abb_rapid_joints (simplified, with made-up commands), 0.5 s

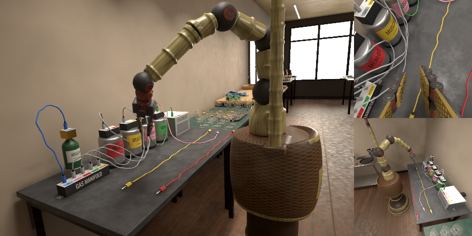R joints -44 -1 56 75 -42 59 -40, 536 265 993, 39 -42 -82, -89 -39 -22, 28. Torso joints 208. Base. Camera -141 1105 1265, 50 -84 -21, -87 -50 -6
MoveAbsJ [-43.7,-0.7,55.6,75.1,-42.2,58.6,-40.4], v10, fine, tool0;
g_MoveTo 27.7;
Set_torso [207.7];
Set_base [0.0,0.0,0.0];

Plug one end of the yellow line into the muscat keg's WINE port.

MoveAbsJ [-40.2,16.9,49.1,61.9,-13.1,53.0,-48.0], v300, fine, tool0;
